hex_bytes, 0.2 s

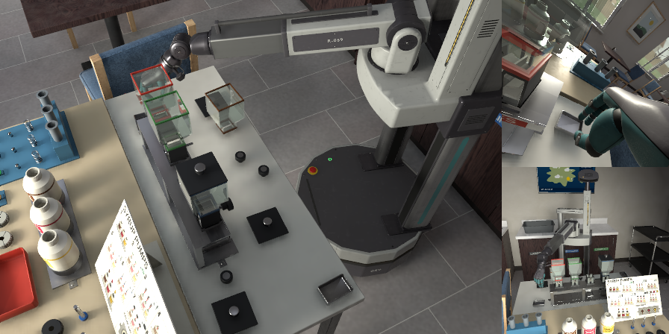R -342 1175 1184, -3 100 -1, -99 -4 -16, 18, tips 15 30 122, 24 64 123, 7 64 123, -9 32 78, -18 32 70. Base. Camera 1322, -1 80 60, 100 1 0

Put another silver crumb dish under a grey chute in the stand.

74A8FDA107E27F96CACB1800800800800800800800800800800800800800800800800800800
